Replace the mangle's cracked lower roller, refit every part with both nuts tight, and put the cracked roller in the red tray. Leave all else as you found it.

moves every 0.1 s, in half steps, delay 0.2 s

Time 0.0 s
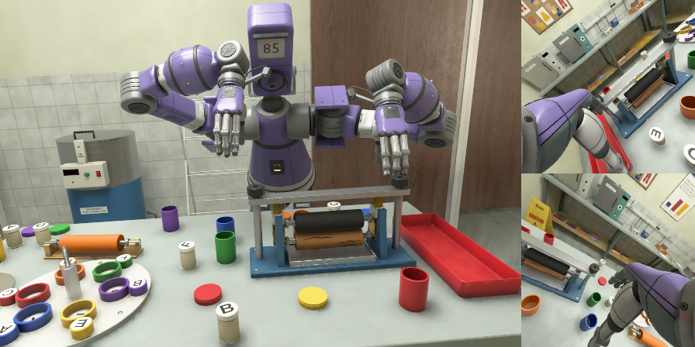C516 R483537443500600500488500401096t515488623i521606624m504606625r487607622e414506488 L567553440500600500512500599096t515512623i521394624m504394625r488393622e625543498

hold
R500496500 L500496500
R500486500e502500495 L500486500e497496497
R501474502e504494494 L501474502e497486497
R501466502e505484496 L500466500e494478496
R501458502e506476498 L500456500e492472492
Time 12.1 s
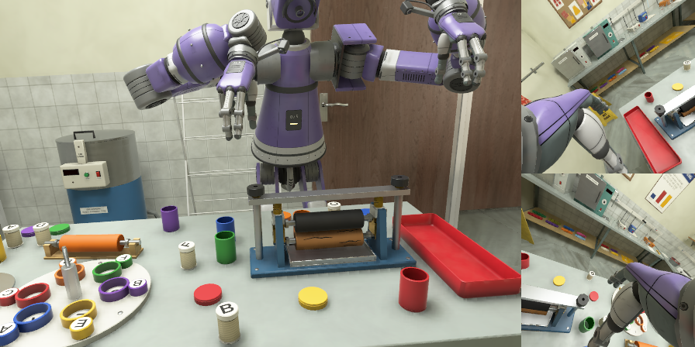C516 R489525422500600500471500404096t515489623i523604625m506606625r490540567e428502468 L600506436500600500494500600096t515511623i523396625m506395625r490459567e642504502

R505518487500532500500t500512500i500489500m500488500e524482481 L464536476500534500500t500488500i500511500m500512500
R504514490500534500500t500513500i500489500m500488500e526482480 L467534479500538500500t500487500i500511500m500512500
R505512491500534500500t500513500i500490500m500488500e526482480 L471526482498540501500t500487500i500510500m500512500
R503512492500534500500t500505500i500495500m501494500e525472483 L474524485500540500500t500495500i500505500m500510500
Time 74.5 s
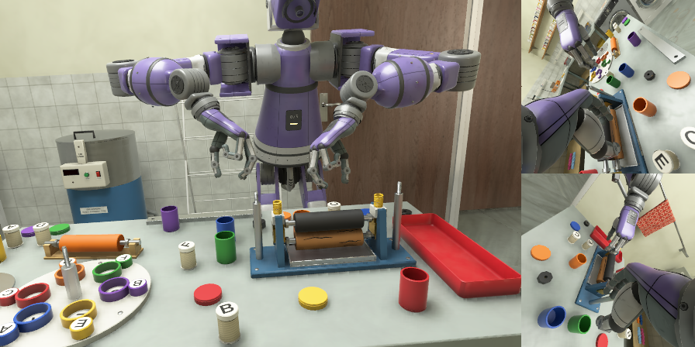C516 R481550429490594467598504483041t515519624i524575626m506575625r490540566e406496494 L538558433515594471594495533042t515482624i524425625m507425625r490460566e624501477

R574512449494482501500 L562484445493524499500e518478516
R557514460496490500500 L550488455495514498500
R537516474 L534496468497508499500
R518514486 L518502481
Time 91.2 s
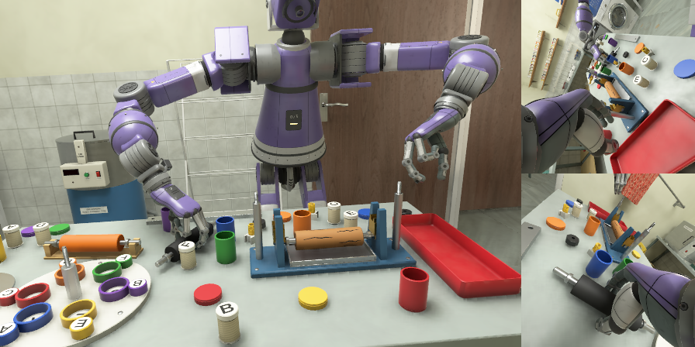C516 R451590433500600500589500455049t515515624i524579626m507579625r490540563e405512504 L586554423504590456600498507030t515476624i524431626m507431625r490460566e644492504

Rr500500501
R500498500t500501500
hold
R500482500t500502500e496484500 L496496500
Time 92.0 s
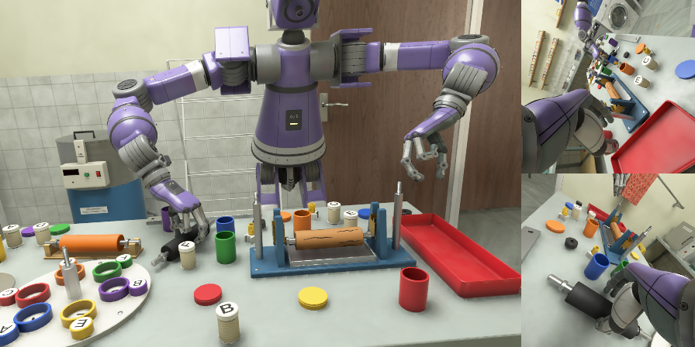C516 R451586433500600500589500455047t515516624i524578626m506578625r490540566e404509504 L585553422504590456600499507030t515476624i524431626m507431625r490460566e644491503

R557430480489486505500 L445472489
R570434476483478507500 L440474487
R574440475480474509500 L440482487
R574446475477474508500 L443492488
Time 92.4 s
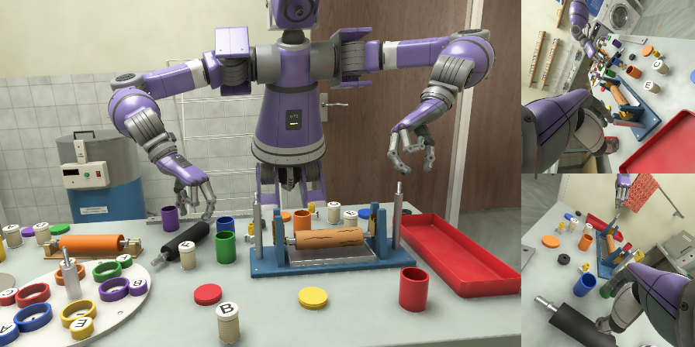C516 R459570430498600495592500461047t515516624i524578626m506578625r490540566e403506503 L575548420504590456600498507030t515476624i524431626m507431625r490460566e641488498

R572452476476474506500 L450502489
R572458476476472506500 L457514490
R574460475478472505500e528508453 L465526493
R580462473477474503500e533508449 L472536495
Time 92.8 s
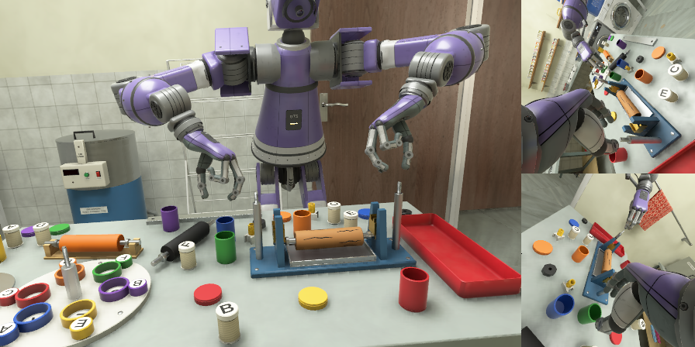C516 R472560425495598480597501477048t515516624i524578626m506578625r490540566e407508495 L565546418504590456600498507030t515476624i524431626m507431625r490460566e636486489

R586466472478474500500e539512444 L481544495e483508481
R584478473483480501500 L488544497
R573490473487486501500 L493536499
R552504480493492499500 L498528501
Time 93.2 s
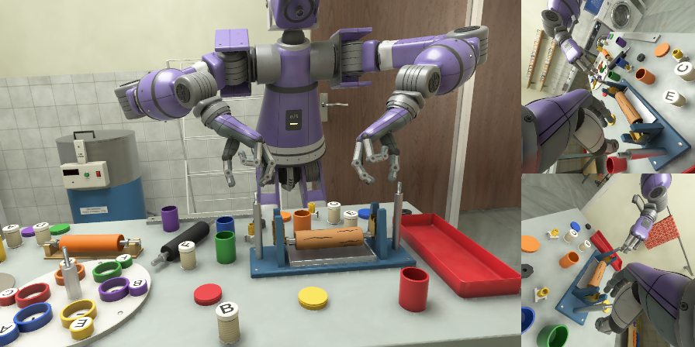C516 R491550418498592462600502499048t515516624i524578626m506578625r490540566e415511484 L557553416504590457600498507030t515476624i524431626m507431625r490460566e632488484

R530516489 L498522501
R513518495 L498514501
R504510498
hold
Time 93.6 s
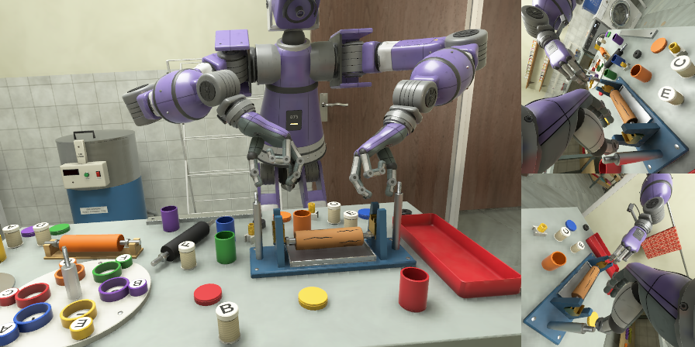C516 R503550413501590456600502506048t515516624i524578626m506578625r490540566e422514476 L556560416504590456600498507030t515476624i524431626m507431625r490460566e630491482

hold
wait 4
R500502500t500505500i500495500m500495500 L500502500
hold
R500502500t500505500i500495500m500495500 L500502500
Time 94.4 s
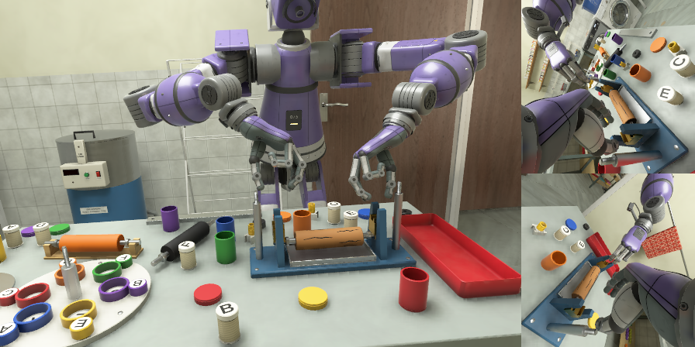C516 R504552413501590456600501505047t515516624i524578626m506578625r490540566e423514476 L556561416504590456600498507030t515476624i524431626m507431625r490460566e630491482

R500506500t500504500i500495500m500495500 L500504500
R500522500t500504500i500496500 L502514499
R500540500498500501500m500499500 L501526497
R500552500t501514497i499492498m500493498r500500498 L499536498
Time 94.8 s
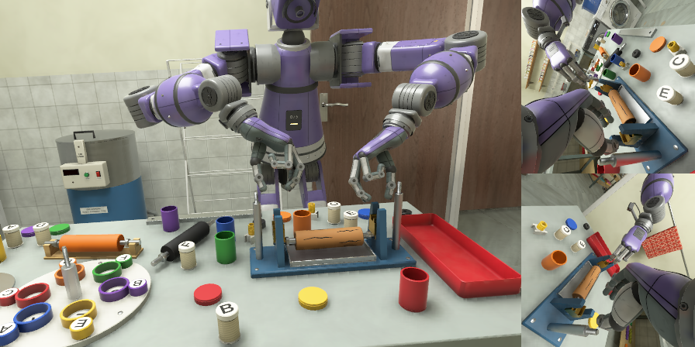C516 R504552413501590456600501505036t515521624i524572626m506572625r490540566e423515476 L556561416504590456600498507030t515476624i524431626m507431625r490460566e630491482

R500556500t500503500i500498500m500499500r500499500 L498540501
R500558500t500499500i500501500r500500501 L500538500
R500558500r500500501 L500534500
R498552501 L500530500e493506494
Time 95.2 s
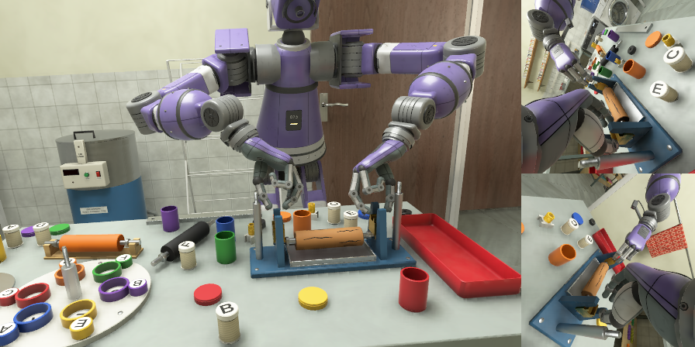C516 R504564413501590456600502506022t516529624i524566625m506567625r490540565e423519478 L556569416504590456600498507030t515476624i524431626m507431625r490460566e629495481

R498540501 L500522500e493502494
R500528500 L502514499e497504497
R500520500 L501512502
R500510500 L500506500
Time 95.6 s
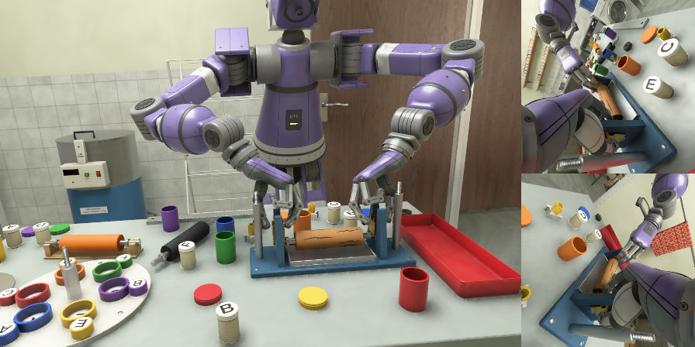C516 R503574413501590456600502506029t515525624i524569625m506569625r490540566e424523479 L556575416504590456600498507030t515476624i524431626m507431625r490460566e628497480

hold
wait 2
Rt500504500i500496500m500495500 Lt500495500i500505500m499505500
hold
Rt500504500i500496500m500495500 Lt500495500i500506500m500505500
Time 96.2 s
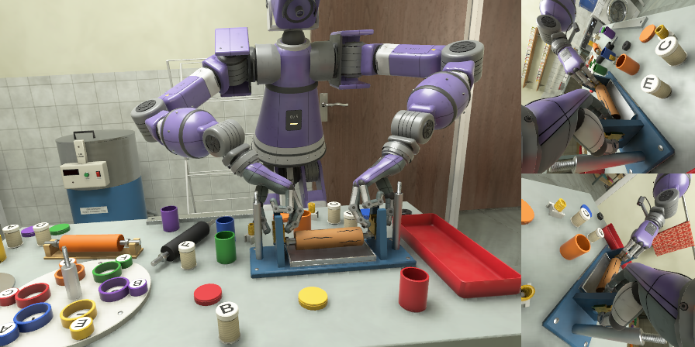C516 R503576413501590456600502505029t515525624i524569625m506569625r490540566e425524479 L556576416504590456600498507030t515476624i524431626m507431625r490460566e628498480

Rt500504500i500495500m500501500 Lt500495500i500505500m500505500
Rt500499500i500499500m500499500 Lt501492498i499504499m500504499r500500499
Rt501516495i499492497m500491496r500500498 Lt503474491i498512496m499511495r500500497
Rt503532486i497484494m499483492r500500497 Lt505461481i497519492m499517490
